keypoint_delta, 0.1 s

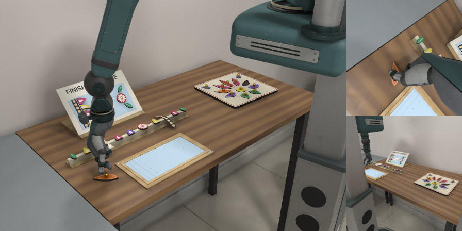R -171 639 878, 46 80 -38, -61 60 51, 0, tips 51 47 117, 20 45 119, 5 40 64. Base. Camera 671, 0 48 88, 100 0 0

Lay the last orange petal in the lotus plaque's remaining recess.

R500509500t500499500i500500500m500500500 B500500500
